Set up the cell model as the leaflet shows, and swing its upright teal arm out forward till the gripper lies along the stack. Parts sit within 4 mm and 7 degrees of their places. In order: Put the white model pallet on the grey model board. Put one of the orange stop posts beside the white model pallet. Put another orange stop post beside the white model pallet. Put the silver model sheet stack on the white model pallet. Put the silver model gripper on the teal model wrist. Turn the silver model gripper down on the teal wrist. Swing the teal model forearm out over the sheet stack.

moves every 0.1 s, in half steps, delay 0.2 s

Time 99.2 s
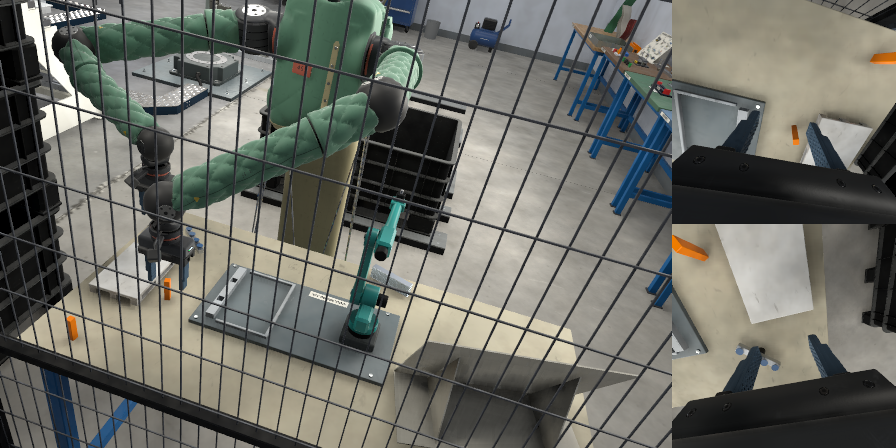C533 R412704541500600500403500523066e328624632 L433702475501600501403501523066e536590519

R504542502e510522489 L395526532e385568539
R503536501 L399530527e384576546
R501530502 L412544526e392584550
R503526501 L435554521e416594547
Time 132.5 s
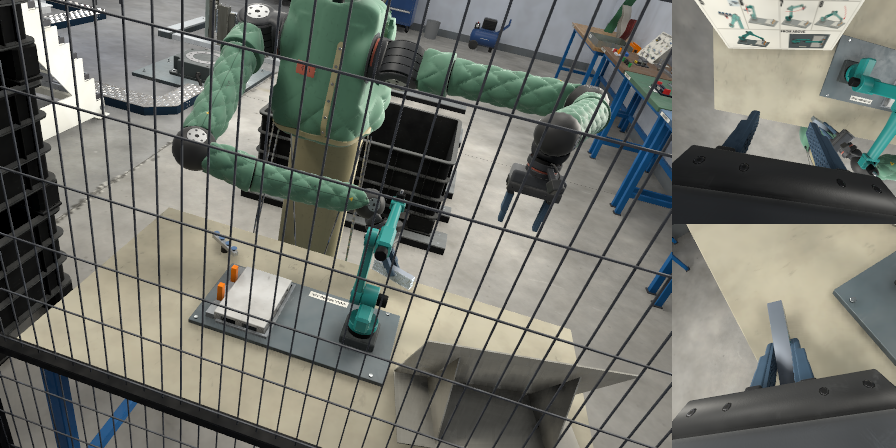C533 R583714539548580463439500421020e431649557 L628635488499600500403499526066e694590596

R393472521500534500500e430514521
R384486520500532500500e422516526
R379492509500532500500e417514530
R380492494500534500500e418508531
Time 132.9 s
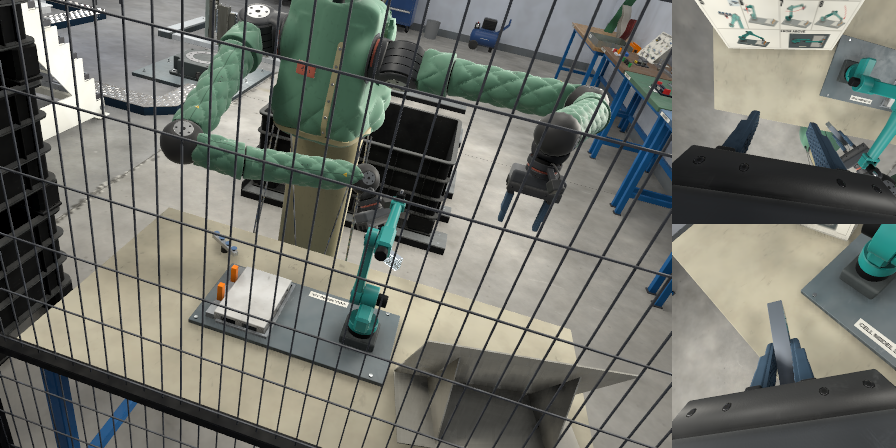C533 R566704542538579453422500437020e417650561 L628634488499600500403499526066e693590596

R385488476498534501500e421500529
R387484465498532501500e426494529
R388482455500532500500e426490529
R389480450500530500500e430484528
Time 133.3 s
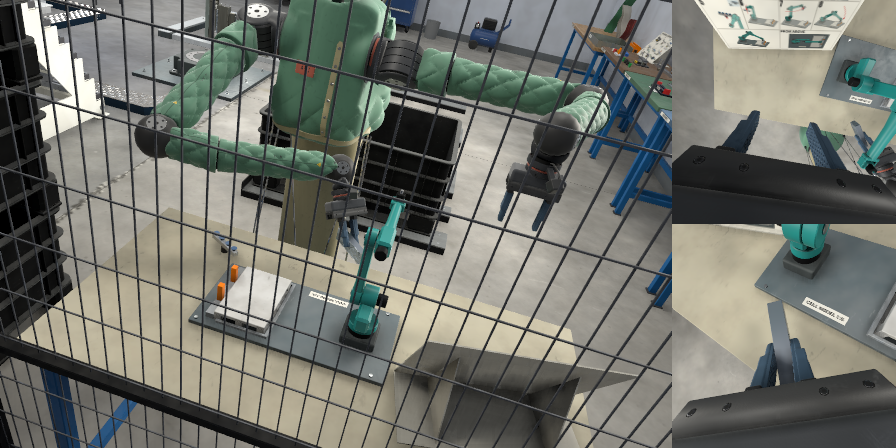C533 R542703540526579445410500456020e400651567 L628634488499600500403499526066e694590597

R388482448500532500500e433484529
R393486448498532501500e440488529
R396490446498530501500e447490529
R395496444500530500500e450492530
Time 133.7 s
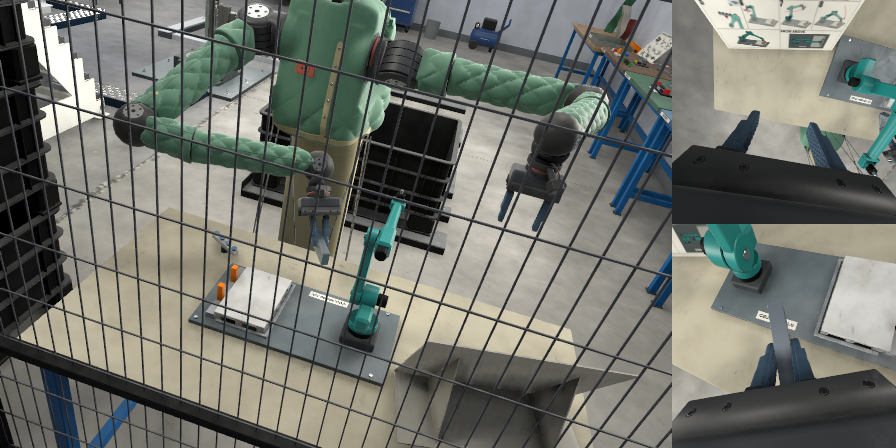C533 R520699529514580441403500477020e385647574 L628635488499600500403499526066e694590597

R395502439500532500500e456496528
R397508440500532500500e462498527
R402512440498530501500e469498522
R402516440498530501500e475502521
